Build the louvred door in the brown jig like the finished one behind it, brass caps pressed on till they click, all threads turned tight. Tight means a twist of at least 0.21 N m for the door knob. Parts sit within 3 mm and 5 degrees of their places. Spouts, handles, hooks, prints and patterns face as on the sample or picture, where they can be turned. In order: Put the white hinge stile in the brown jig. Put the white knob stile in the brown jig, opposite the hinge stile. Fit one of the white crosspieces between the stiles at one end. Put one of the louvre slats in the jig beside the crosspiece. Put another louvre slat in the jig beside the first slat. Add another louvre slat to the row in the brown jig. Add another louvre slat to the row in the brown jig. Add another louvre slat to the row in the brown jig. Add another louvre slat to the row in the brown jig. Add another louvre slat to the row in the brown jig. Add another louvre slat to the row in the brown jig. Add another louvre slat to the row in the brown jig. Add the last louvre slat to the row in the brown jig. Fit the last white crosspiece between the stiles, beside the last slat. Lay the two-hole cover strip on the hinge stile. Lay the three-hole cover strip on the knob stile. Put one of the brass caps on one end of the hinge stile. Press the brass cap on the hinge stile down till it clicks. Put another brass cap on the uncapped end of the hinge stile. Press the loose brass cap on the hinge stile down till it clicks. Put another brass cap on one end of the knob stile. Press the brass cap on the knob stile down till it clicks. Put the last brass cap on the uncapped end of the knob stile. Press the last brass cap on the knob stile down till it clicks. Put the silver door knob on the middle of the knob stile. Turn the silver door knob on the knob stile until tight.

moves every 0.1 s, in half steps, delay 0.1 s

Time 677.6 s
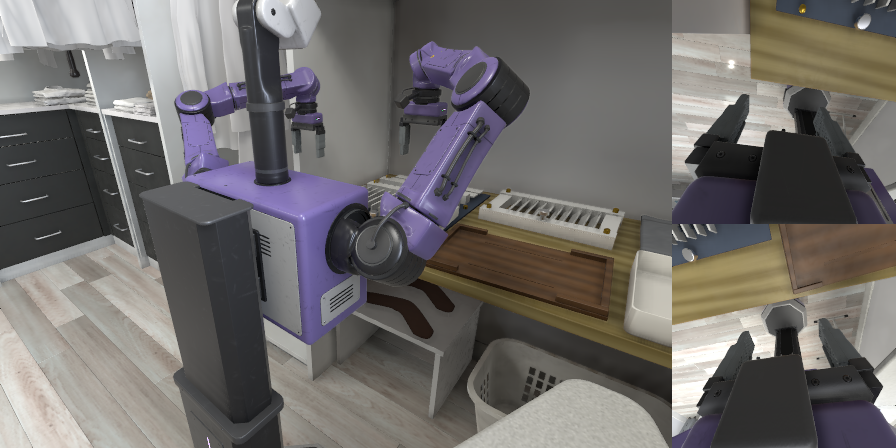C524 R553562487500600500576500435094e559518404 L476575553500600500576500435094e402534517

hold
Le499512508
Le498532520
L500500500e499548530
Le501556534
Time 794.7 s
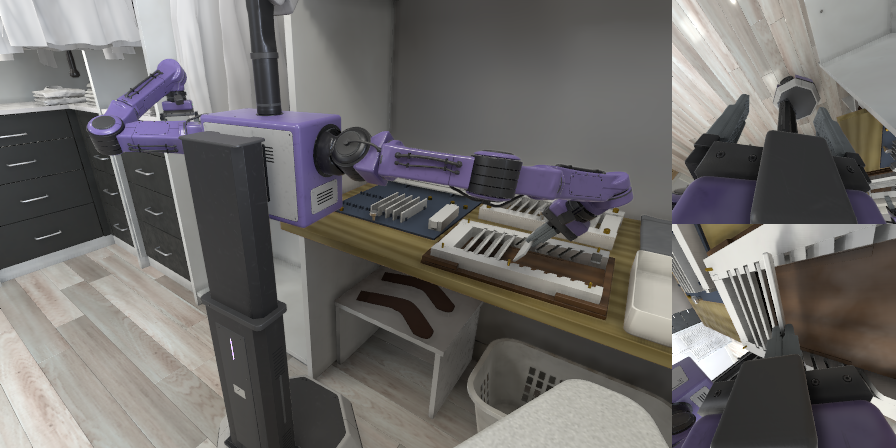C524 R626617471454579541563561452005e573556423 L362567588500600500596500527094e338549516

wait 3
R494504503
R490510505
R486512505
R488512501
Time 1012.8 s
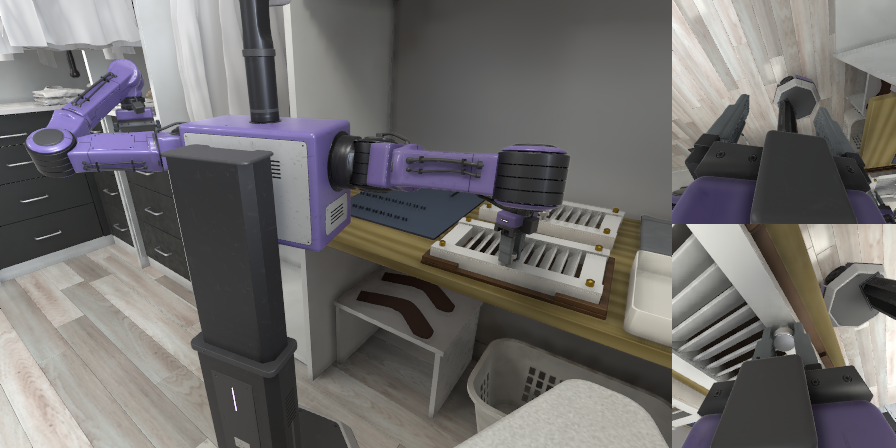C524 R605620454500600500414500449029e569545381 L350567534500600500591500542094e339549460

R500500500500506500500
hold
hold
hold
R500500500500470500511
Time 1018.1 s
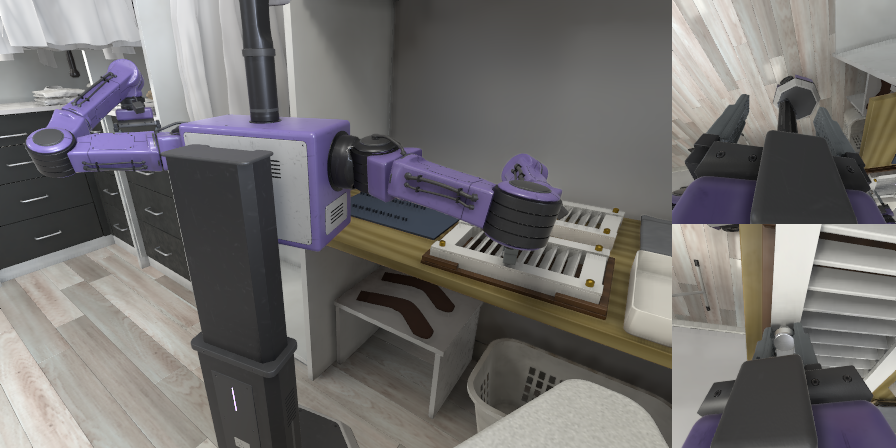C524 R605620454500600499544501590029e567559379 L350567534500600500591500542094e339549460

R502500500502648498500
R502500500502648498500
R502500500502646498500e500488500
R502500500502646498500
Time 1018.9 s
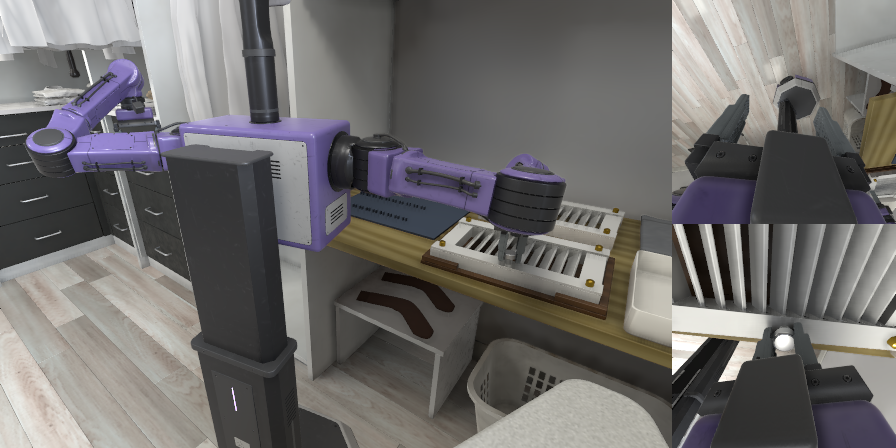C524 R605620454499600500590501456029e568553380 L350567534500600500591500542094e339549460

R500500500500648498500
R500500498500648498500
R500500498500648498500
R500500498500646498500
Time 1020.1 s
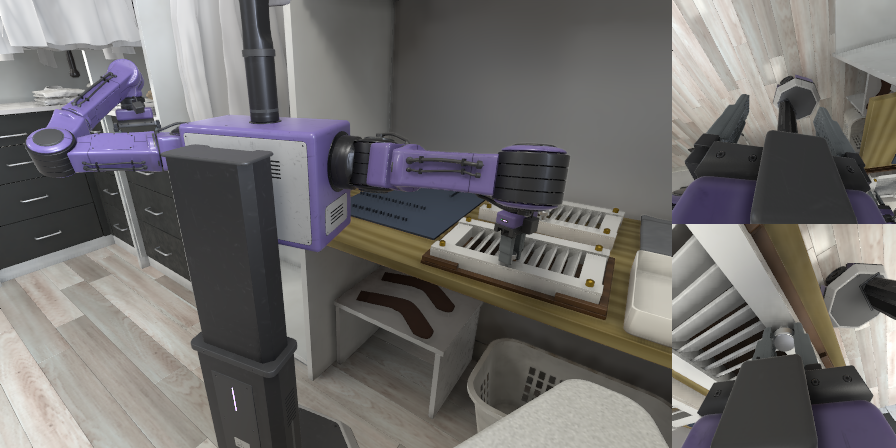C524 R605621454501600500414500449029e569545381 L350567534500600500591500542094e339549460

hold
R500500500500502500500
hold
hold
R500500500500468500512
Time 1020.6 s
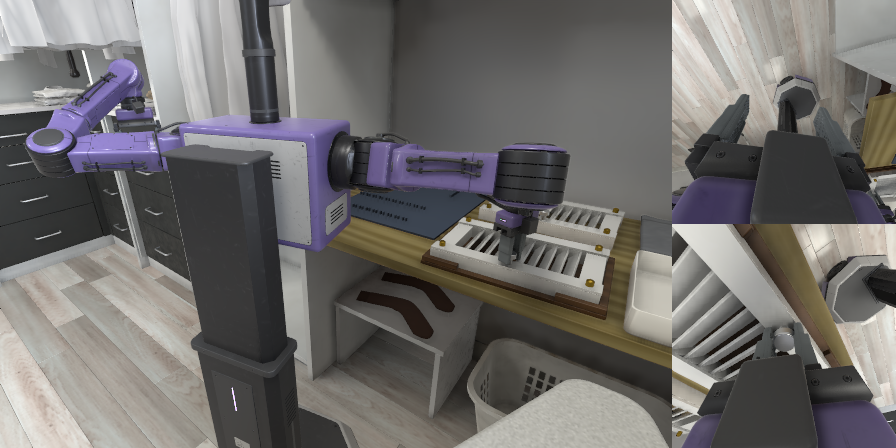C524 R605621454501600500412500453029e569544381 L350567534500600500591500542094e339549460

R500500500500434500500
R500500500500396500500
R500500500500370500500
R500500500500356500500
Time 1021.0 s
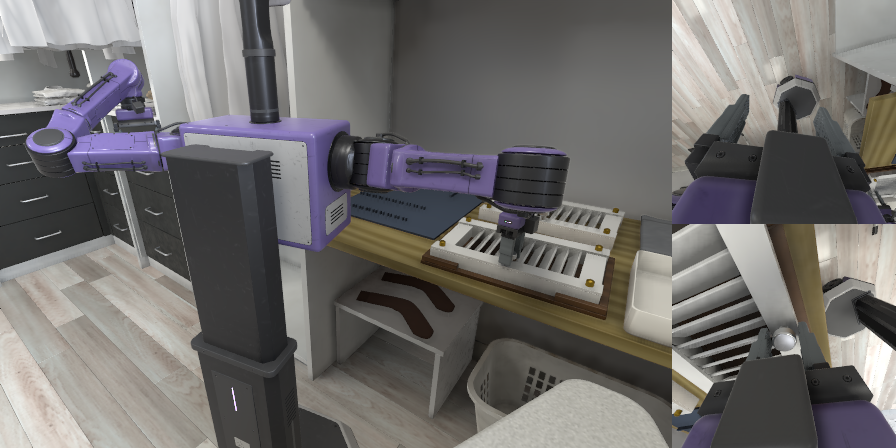C524 R605621454501600500433500426041e569545381 L350567534500600500591500542094e339549460

R500500500500348500500
R500500502498346500500e500528496
R500500502498346500500
R500500502498346500500
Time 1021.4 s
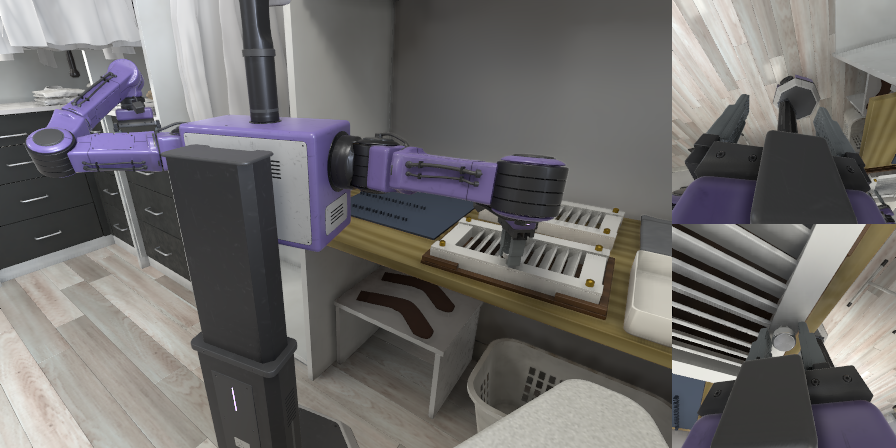C524 R605621454501600500507500400041e568548380 L350567534500600500591500542094e339549460

R500500500498346500500
R500500500500344500500
R500500500500344500500
R500500500498344500500
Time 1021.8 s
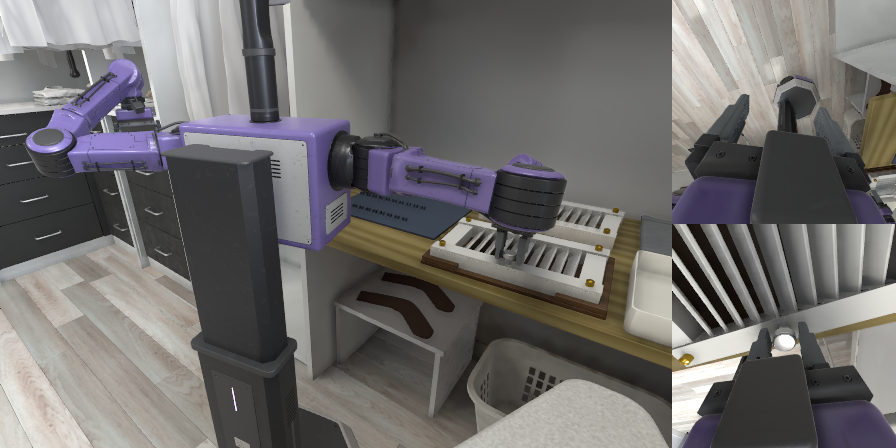C524 R605621454501600500578500438041e568552380 L350567534500600500591500542094e339549460

R500500500498346500500
R500500500498346500500
R498500500498346500500
R498500500500346500500
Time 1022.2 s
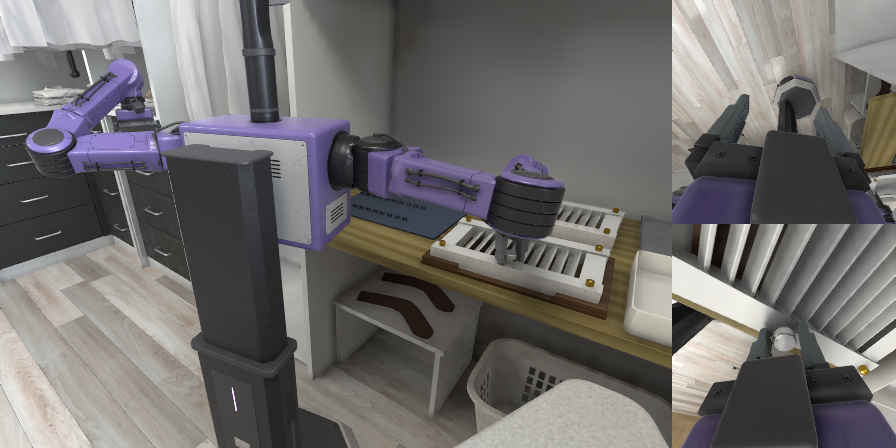C524 R605621454500600500599500516041e568554380 L350567534500600500591500542094e339549460

R498500500500344500500
R500500500500344500500
R500500500500348500500
R500500500498360500500e496522496
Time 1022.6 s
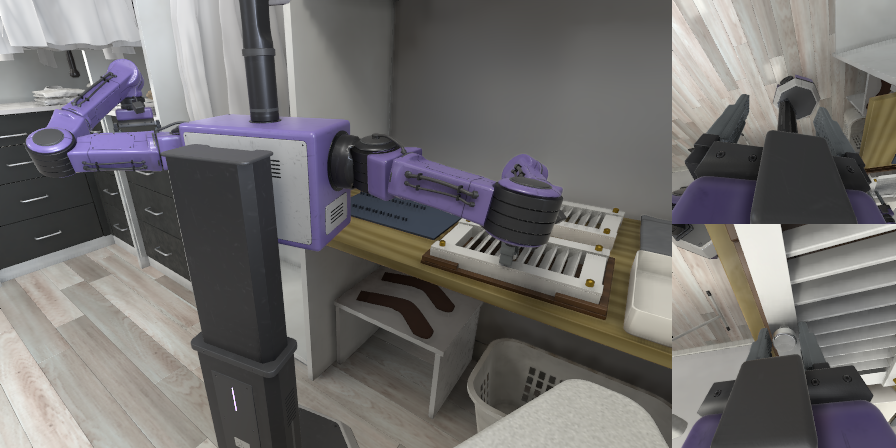C524 R605621454500600500555500583041e567557379 L350567534500600500591500542094e339549460

R500500500498378500500
R500500500500416500500
R500500500500452500500
hold
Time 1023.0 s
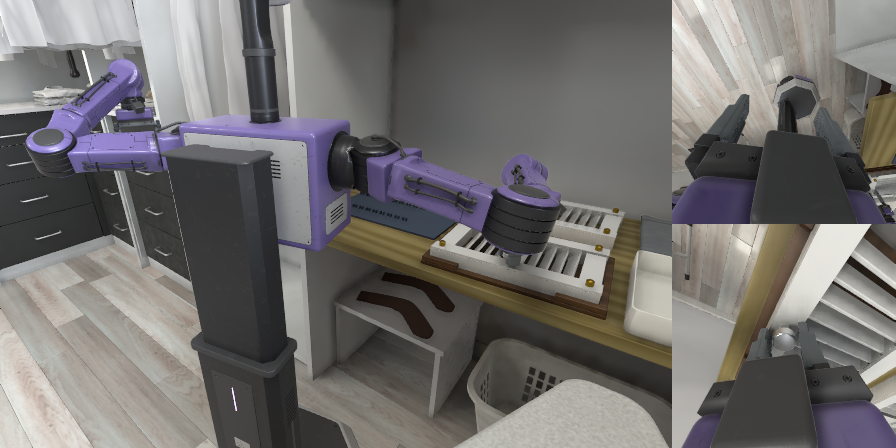C524 R605621454500600500495500600041e567561379 L350567534500600500591500542094e339549460

hold
hold
hold
R500498500500530500460
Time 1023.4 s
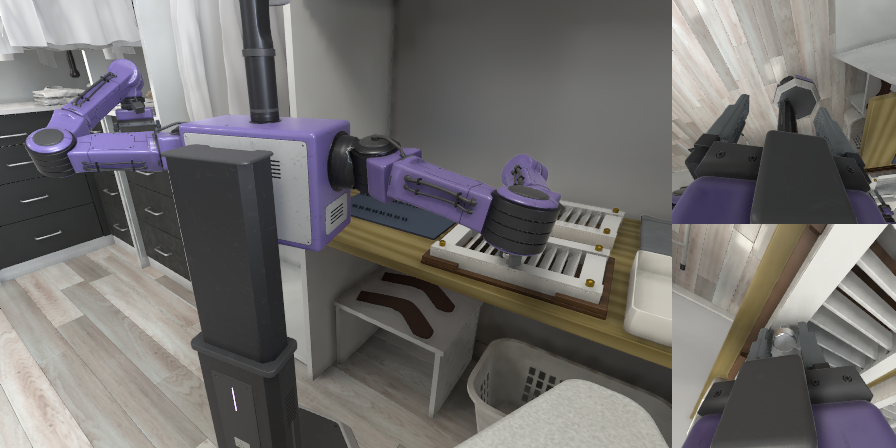C524 R605621454500600500492500600041e567561379 L350567534500600500591500542094e339549460

R500498500500562500500
R500500500500598500500
R500500500500620500500
R500500500502634500500
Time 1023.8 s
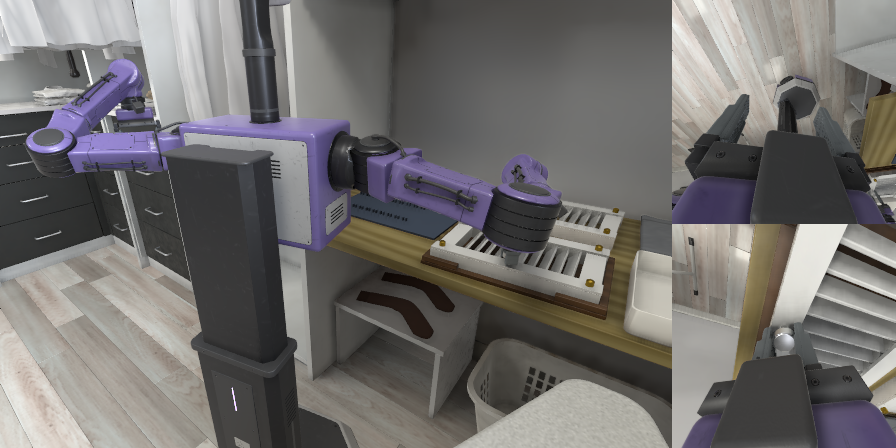C524 R605621454500600500524500597029e567559379 L350567534500600500591500542094e339549460

R500500500502638500500
R500500500502642500500
R500500500502642500500e500490500
R502500500502642500500
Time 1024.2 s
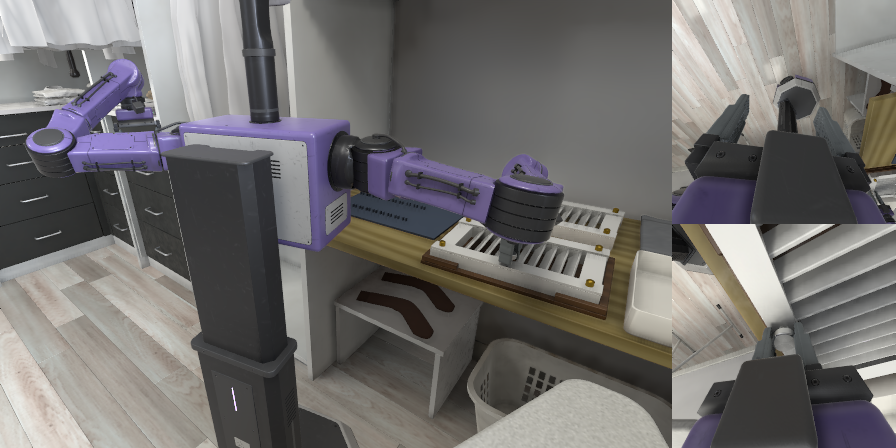C524 R605621454500600500583500556029e568556379 L350567534500600500591500542094e339549460

R502500500502642500500
R502500500502642498500
R502500500502644498500
R502500500502644498500
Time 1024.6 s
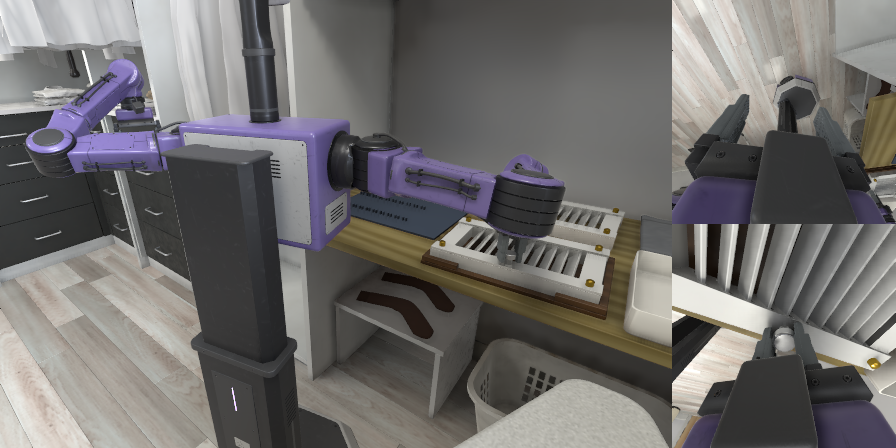C524 R605621454500600500599500483029e568554380 L350567534500600500591500542094e339549460

R502500500500644498500
R502500500500642498500
R502500500500642498500
R500500500500642498500
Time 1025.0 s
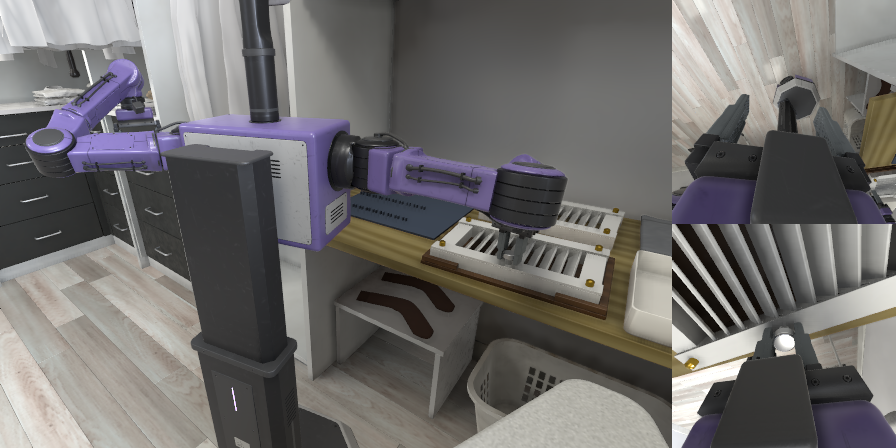C524 R605621454500600500559500420029e568551380 L350567534500600500591500542094e339549460

R500500500500642498500
R500500500500644498500
R500500500500484500500
hold
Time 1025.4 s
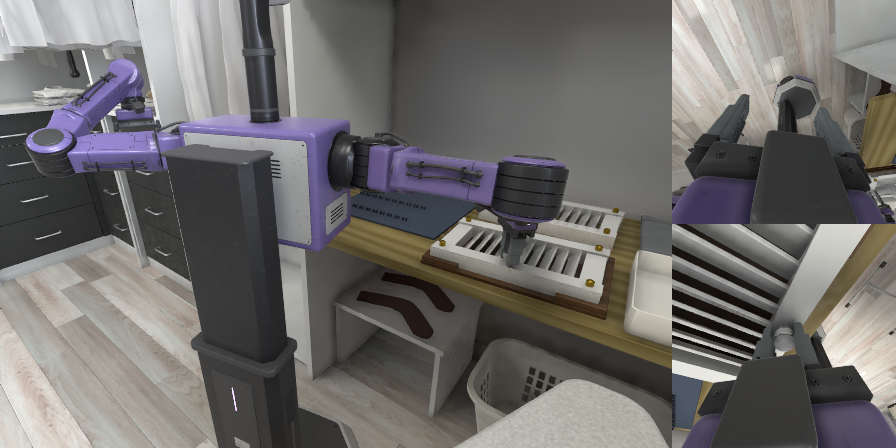C524 R605621454500600500491500400029e569549380 L350567534500600500591500542094e339549460

hold
hold
hold
R500500500500490500531
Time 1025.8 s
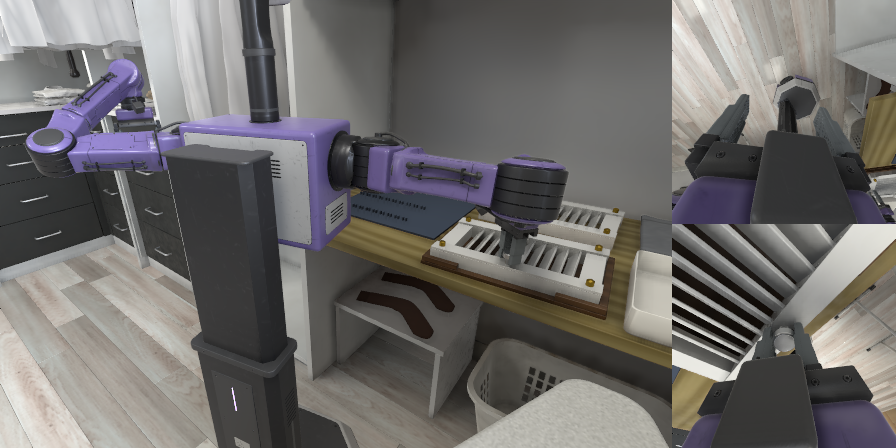C524 R605621454500600500521500402029e568549380 L350567534500600500591500542094e339549460

hold
hold
hold
R500496500
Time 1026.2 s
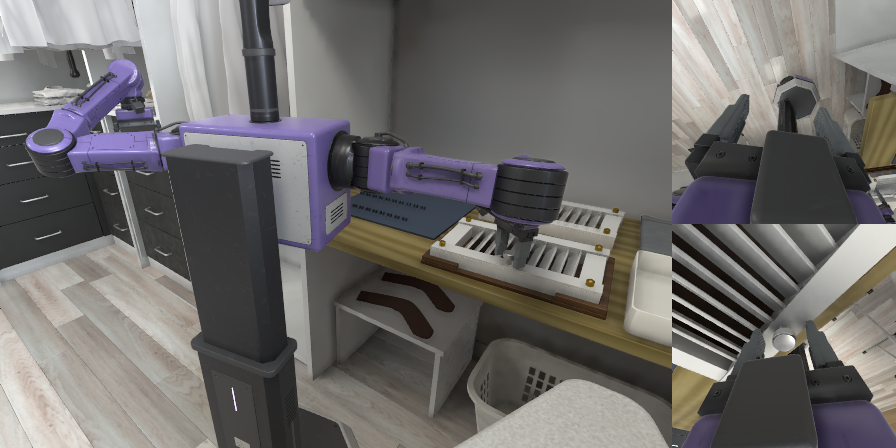C524 R605621454500600500524500403060e568549380 L350567534500600500591500542094e339549460

R500480500
R500456500
R500428500
R500404500
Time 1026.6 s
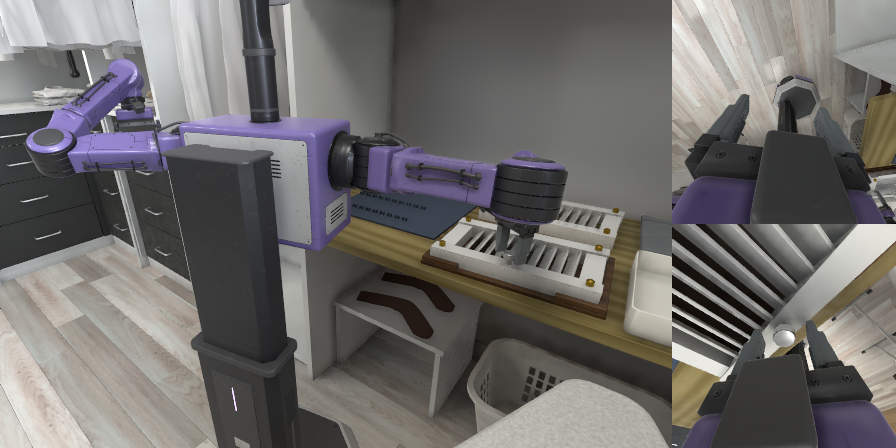C524 R605617454500600500525500403060e568549380 L350567534500600500591500542094e339549460

R500390500
R500388500
R500404500
R500426500
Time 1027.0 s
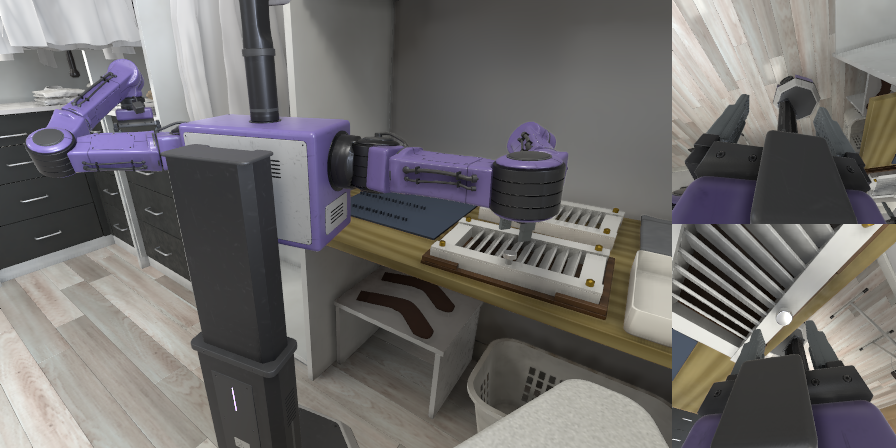C524 R605601454500600500525500403060e567547379 L350567534500600500591500542094e339549460

R500456500
R500478500
hold
hold
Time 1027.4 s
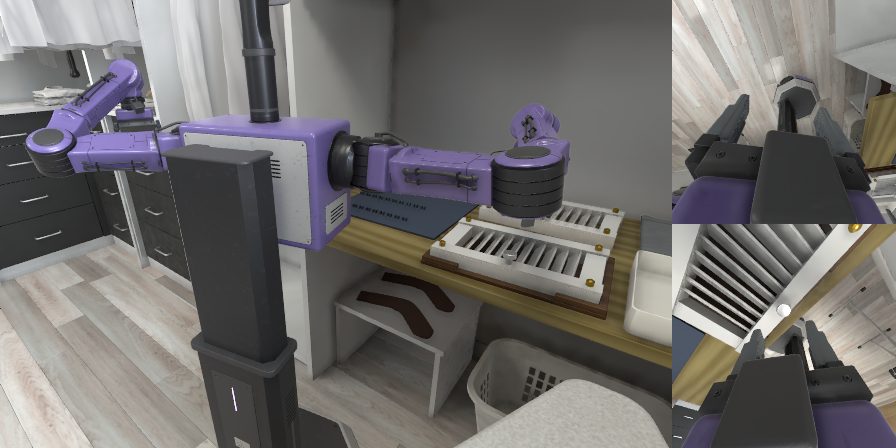C524 R605594454500600500525500403060e567546379 L350567534500600500591500542094e339549460

hold
hold
hold
hold
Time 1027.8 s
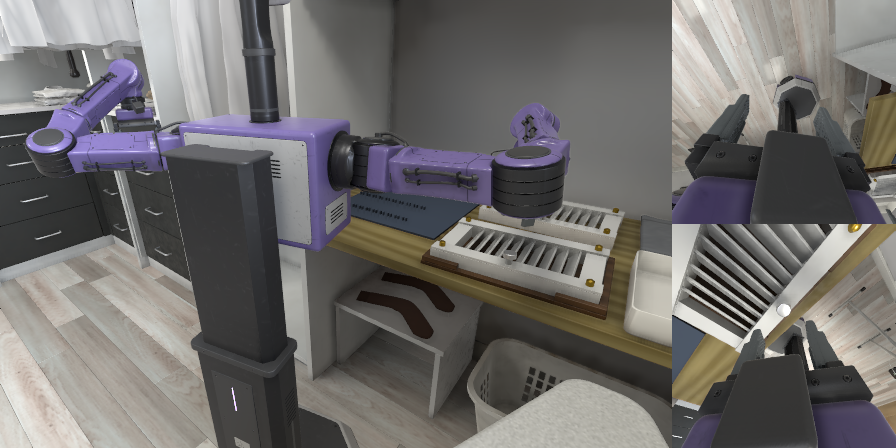C524 R605593454500600500525500403060e567546379 L350567534500600500591500542094e339549460

hold
hold
hold
hold
